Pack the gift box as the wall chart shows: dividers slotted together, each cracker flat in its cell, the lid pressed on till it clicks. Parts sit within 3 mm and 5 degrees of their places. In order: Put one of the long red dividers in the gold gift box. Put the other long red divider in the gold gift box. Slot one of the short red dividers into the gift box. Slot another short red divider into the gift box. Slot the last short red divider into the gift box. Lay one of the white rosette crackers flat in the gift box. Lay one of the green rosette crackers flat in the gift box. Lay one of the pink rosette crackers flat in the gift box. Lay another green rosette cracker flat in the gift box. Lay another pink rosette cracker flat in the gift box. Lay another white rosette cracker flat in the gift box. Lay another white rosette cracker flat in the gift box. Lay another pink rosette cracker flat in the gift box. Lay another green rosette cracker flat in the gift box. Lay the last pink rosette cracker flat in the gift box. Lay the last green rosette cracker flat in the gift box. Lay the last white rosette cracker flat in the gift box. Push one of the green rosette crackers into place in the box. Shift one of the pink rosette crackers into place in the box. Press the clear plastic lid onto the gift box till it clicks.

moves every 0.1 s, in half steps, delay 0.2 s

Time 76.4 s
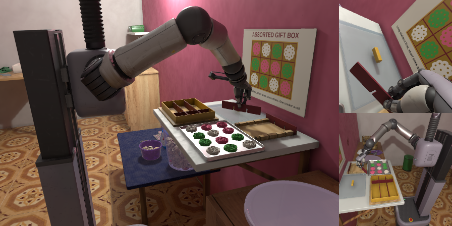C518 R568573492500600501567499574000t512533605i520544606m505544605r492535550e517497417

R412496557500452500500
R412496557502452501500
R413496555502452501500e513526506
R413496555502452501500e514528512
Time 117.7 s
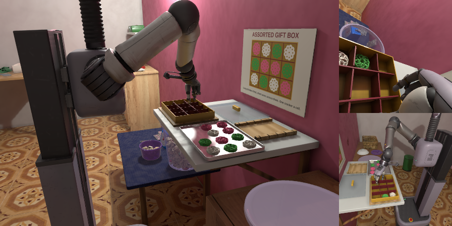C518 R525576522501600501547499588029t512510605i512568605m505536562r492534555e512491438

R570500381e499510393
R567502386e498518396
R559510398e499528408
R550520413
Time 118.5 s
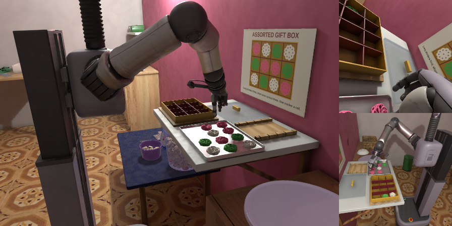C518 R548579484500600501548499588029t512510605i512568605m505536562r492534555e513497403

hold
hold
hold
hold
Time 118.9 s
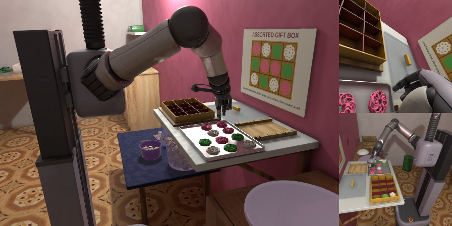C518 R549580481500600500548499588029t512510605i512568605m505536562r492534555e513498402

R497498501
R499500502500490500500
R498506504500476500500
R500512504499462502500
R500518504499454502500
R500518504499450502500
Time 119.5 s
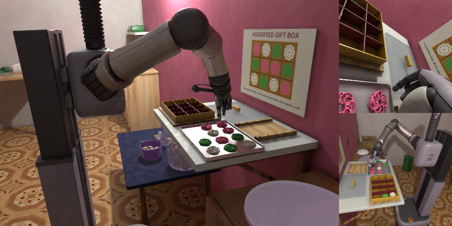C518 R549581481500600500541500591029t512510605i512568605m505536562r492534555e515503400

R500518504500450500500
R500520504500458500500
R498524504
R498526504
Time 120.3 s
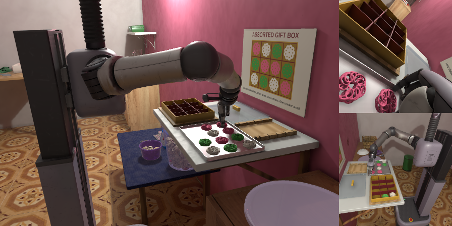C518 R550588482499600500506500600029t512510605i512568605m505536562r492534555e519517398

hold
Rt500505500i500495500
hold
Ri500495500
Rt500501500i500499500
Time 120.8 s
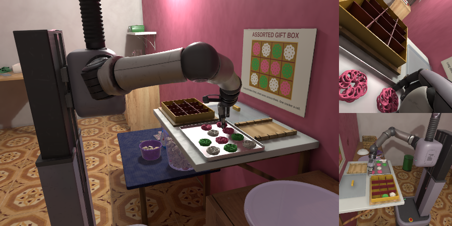C518 R550588482499600500507500600026t512512605i512566605m505536562r492534555e519517398

Rt501504499i501496499m500500498r500500499
Rr500500498
R497490501t501505499i501495499m500500497r500500497
R497476501t500505500i500496500m500500497
R498454504500502500500r500500498
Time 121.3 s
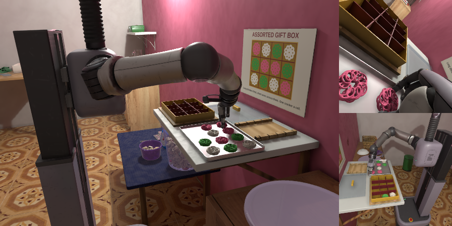C518 R550588482500600500507500600024t513513604i513564605m505536561r492534554e519517398

R496432507500506500500r500501498e490470493
R488428530500512500500e493458510
R474442565498518499500e500446540
R461464601498520499500
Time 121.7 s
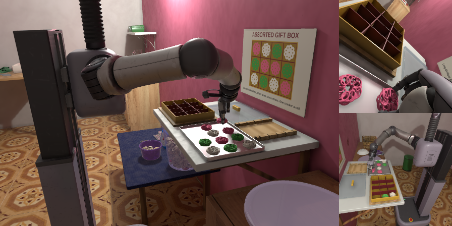C518 R550583482499600500508500600024t513514605i513565605m505536558r492534552e518514397

R451484625500522500500
R448494633500522500500
R447498634501522498500e490438642
R448498633501522498500
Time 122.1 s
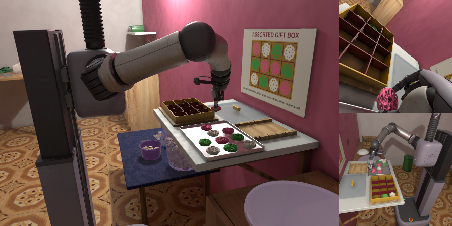C518 R544575499499600499520501598024t513514605i513565605m505536558r492535551e519502414

R447500634501522498500
R448500633500522500500
R449500631500522500500
R453504622503520499500
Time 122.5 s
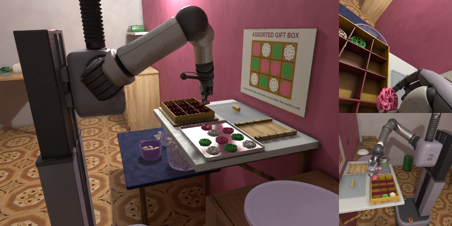C518 R536575518500600499531501595024t513514605i513565605m505536558r492535551e516495433

R458508608503518499500e452510610
R465514590503516499500e461518588
R473514569500512500500e473524565
R481512547500508500500e484520541
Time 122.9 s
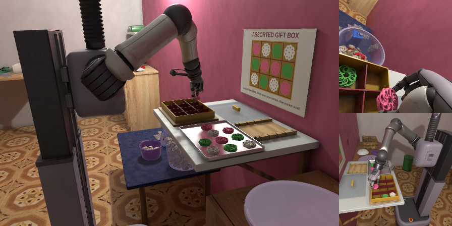C518 R527576541500600499543501590024t513514605i513565605m505536558r492535551e506494459

Re492514521
hold
R497500501501500498500
hold
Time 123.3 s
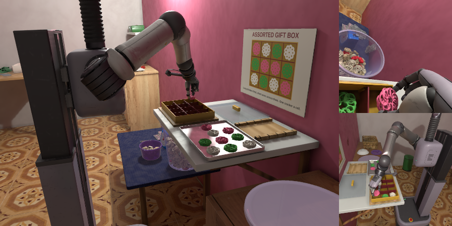C518 R525578549499600499547501588024t513514605i513565605m505536558r492535551e504497464

hold
hold
R501508498e507506499
R499518497502500501500e509512500
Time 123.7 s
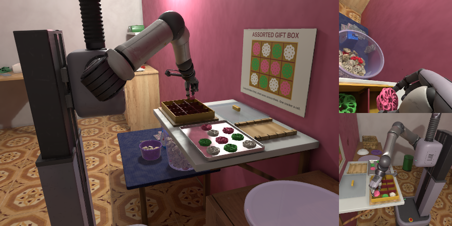C518 R524578549500600499547500588024t513514605i513565605m505536558r492535551e503496464

R499528497e510516503
R498530499e509520504
R500526500e509518504
R499520502t500503500e508518502
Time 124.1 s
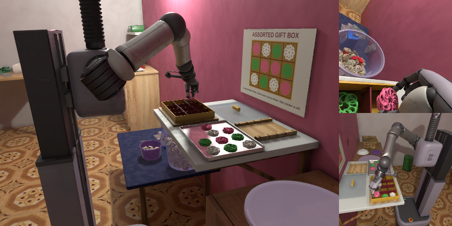C518 R525581549500600500547500588024t513514605i513565605m505536558r492535551e504499465

Rt500501500i500499500e508512497
R498502499t500499500i500501500e509510495
R498498499t500498500i500502500e507504495
Rt500499500i500502500e504502497
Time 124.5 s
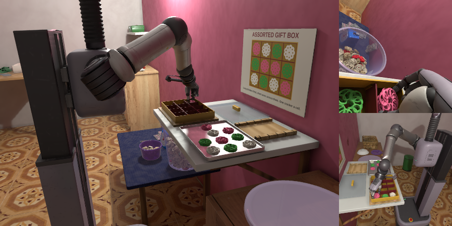C518 R525584549500600500547500588025t512513605i512564605m505536558r492535551e506501465

hold
hold
R497492501t500499500e505502494
R499484502t500497500i500503500e507500490
R498474499e509498487
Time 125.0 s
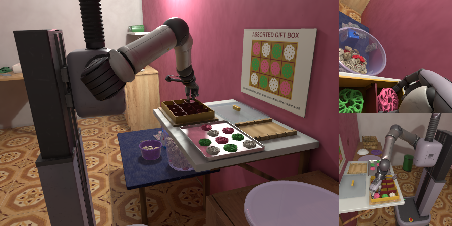C518 R525584549500600500547500588026t512512605i512566605m505536558r492535551e506501464

R500468496i500501500e505490485
R498462481m500500502r500500502e503476475
R502460461t500501500m500500503r500499503e503462462
R501470429t500501500m500500503r500499504e504448442
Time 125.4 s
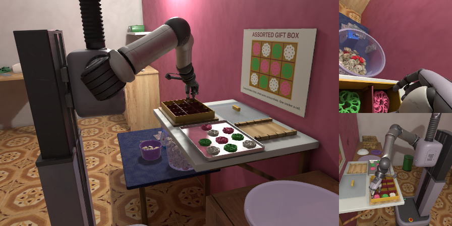C518 R524581549499600500547500588030t512510605i512568605m505536558r492535551e507501462

R504482402m500500502e502442428
R504494379m500500502e499440417
R505498368e498444410
R502500365e499454402
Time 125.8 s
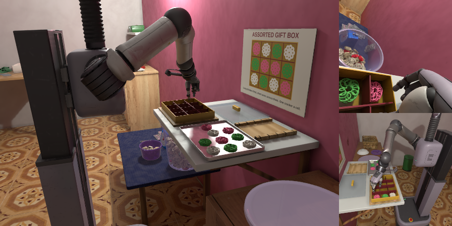C518 R525576539500600501547500588029t512510605i512568605m505536561r492534554e508493454

R503500363e501466394
R503500363
R503500363
R503500363
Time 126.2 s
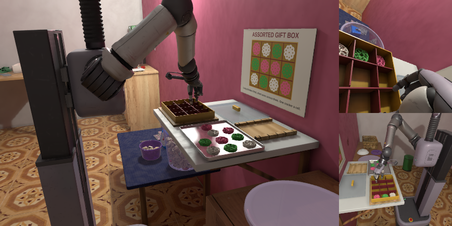C518 R526575514500600501547499588029t512510605i512568605m505536562r492534555e508484433

R503502363
R505502364
R504502366e452484398
R504500366e439472416
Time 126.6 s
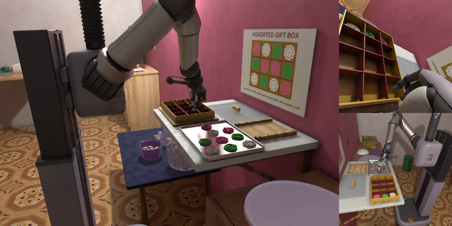C518 R527575494500600501547499588029t512510605i512568605m505536562r492534555e507483417

R503500368e426462441
R505502368e425454467
R505504373e431456486
R507512387e450470489
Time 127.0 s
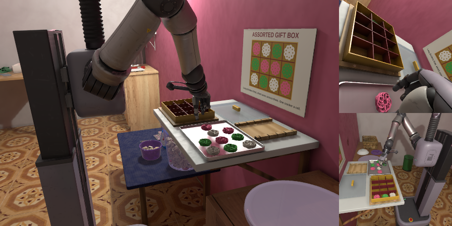C518 R528576468499600501547499588029t512510605i512568605m505536562r492534555e495478398

R505520404e469488482
R506522425e485502481
R505520445e492504485
R503512468e497504492
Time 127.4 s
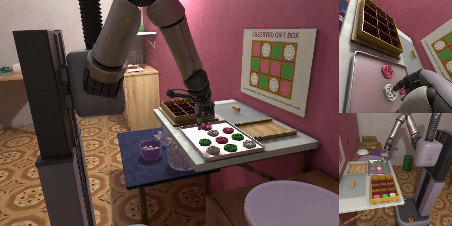C518 R528577451500600501547499588029t512510605i512568605m505536562r492534555e489475396

Re499502497
R499502497
R500500500
hold
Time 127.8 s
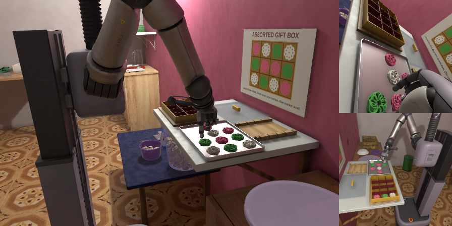C518 R529580444500600501547500588029t512510605i512568605m505536562r492534555e487476394

hold
R499502502500486500500
R499506502500472500500
R498508504498460499500
R498510504498456499500
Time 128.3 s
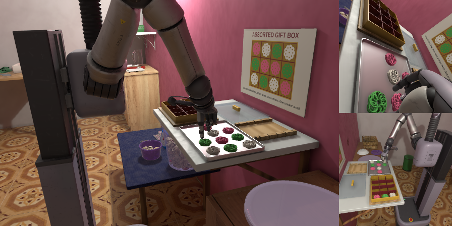C518 R529580443500600500544500590029t512510605i512568605m505536562r492534555e489476396

R496510503500454500500
R497510501500454500500
R499510502500456500500
R499510502500456500500
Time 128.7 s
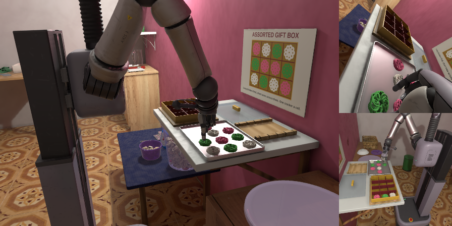C518 R528582444500600500523500597029t512510605i512568605m505536562r492534555e492475402

R498510504500456500500
R498510504500458500500e528510534
R499516502500470500500e527512531
R499524502e525514521
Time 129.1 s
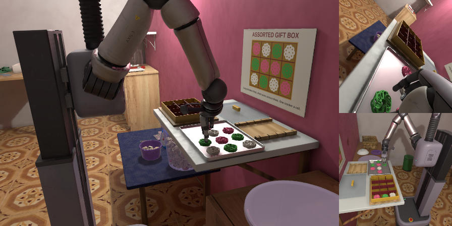C518 R528584444500600500497500600029t512510605i512568605m505536562r492534555e497477407

R499524502
R499518502
R499508502
hold
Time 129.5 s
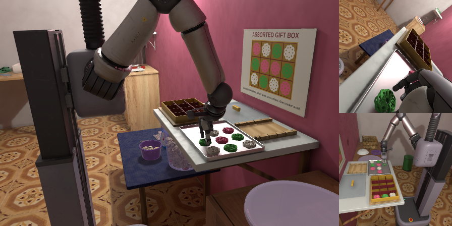C518 R528588444500600500484500599029t512510605i512568605m505536562r492534555e502479411

hold
Rt500504500i500496500
Ri500495500
Rt500504500i500495500
Rt500501500i500499500
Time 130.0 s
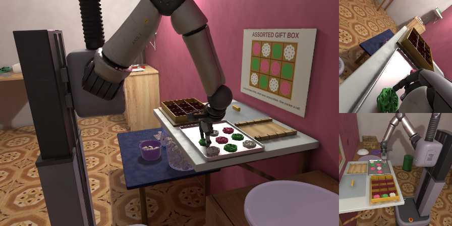C518 R528589444500600500484500599027t512512605i512566605m505536562r492534555e502480411

Rt501504499i501496499m500500499r500500499
R499500502t500505499m500500497r500500498
R499498502i500495499
R499486502i500496500m500500497r500500498
R499468502m500500498
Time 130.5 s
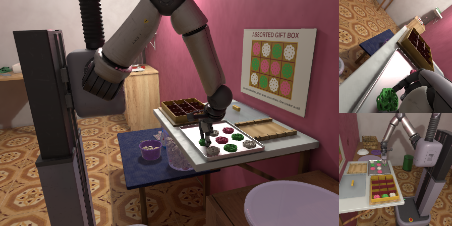C518 R528589444500600500484500599024t513513605i513565605m505536561r492534554e502480411

R496446503498506499500m500500498r500501498
R495432511498512499500
R485436539500518500500
R475450573500522500500e453462524
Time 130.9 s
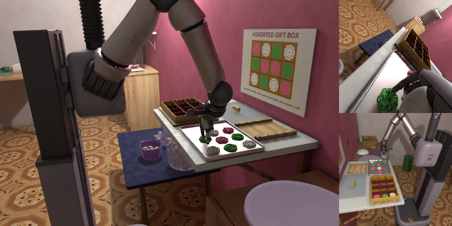C518 R528584444500600500485500599024t512514604i512565605m505536558r492534552e499477412

R467470602500524500500
R462486617500524500500
R460496625500526500500
R459500629501526498500e511506514
